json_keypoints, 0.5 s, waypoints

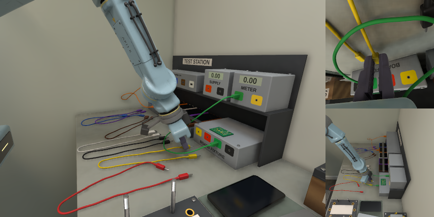R 650 -51 30, 40 -13 -91, 31 95 0, 9. Base. Camera 380 -433 275, 44 85 -28, 89 -45 2
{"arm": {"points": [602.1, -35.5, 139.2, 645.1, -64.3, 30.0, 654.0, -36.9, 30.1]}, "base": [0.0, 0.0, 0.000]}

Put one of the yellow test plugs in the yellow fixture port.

{"arm": {"points": [558.5, -31.3, 180.6, 602.5, -56.1, 71.3, 608.8, -37.1, 71.3]}, "base": [0.0, -0.2, 0.000]}
